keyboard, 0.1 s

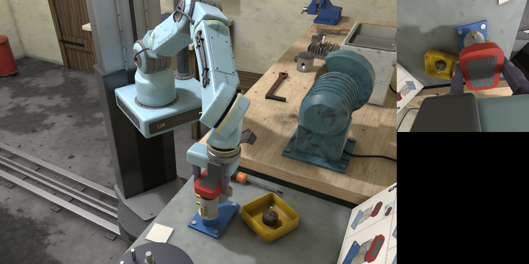R 42 531 574, 0 100 -1, -87 0 49, 57. Base. Camera 652, -1 56 83, 100 2 0

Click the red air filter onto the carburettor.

> z15
